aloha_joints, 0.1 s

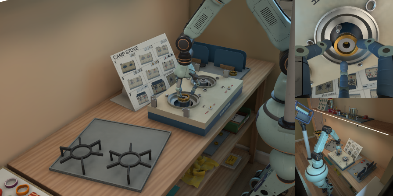R joints -16 26 115 -2 34 -13, 422 121 942, 0 0 -100, 86 51 0, 57, tips 0 -36 146, 32 18 146, -32 19 147. Torso joints 309. Base. Camera -259 1364 1714, 51 -71 -49, -82 -57 -4
[-0.274, 0.455, 2.002, -0.042, 0.599, -0.229, 0.40, 0.000, -0.036, 0.146, 0.032, 0.018, 0.146, -0.032, 0.019, 0.147, 0.309, 0.000, 0.000, 0.000]

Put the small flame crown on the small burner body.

[-0.219, 0.392, 2.022, -0.031, 0.642, -0.292, 0.39, 0.000, -0.035, 0.146, 0.031, 0.017, 0.146, -0.030, 0.019, 0.147, 0.309, 0.000, 0.000, 0.000]
